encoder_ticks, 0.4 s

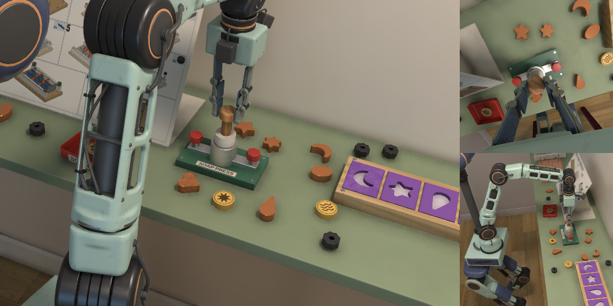R joints -26 19 -21 86 7 77 0, 512 85 1071, -1 0 -100, 8 -100 0, 35. Torso joints 294. Camera -412 -400 1794, 70 36 -62, 51 -85 9
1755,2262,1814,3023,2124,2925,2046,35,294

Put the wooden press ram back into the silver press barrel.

1756,2265,1816,3037,2125,2908,2045,1,294
